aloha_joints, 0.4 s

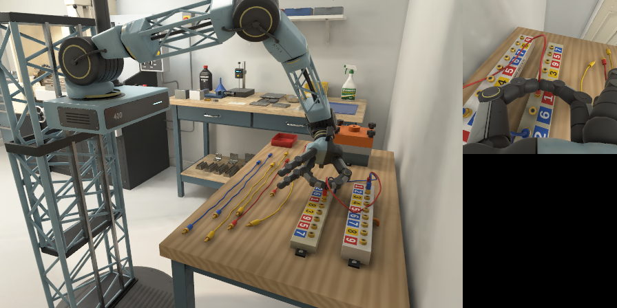R joints -4 71 34 86 95 -96 67, 751 89 952, 13 -87 -47, -99 -16 2, 0, tips 0 -13 159, 30 124 157, 0 7 161, -30 124 157. Torso joints 651. Base. Camera 775 -762 1350, -32 88 -35, 94 34 0
[-0.077, 1.244, 0.593, 1.499, 1.652, -1.681, 1.167, 0.00, 0.000, -0.013, 0.159, 0.030, 0.124, 0.157, 0.000, 0.007, 0.161, -0.030, 0.124, 0.157, 0.651, 0.000, 0.000, 0.000]

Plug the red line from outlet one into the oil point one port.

[-0.079, 1.283, 0.592, 1.473, 1.634, -1.678, 1.171, 0.00, 0.000, 0.005, 0.146, 0.030, 0.114, 0.165, 0.000, -0.021, 0.139, -0.030, 0.113, 0.166, 0.650, 0.000, 0.000, 0.000]
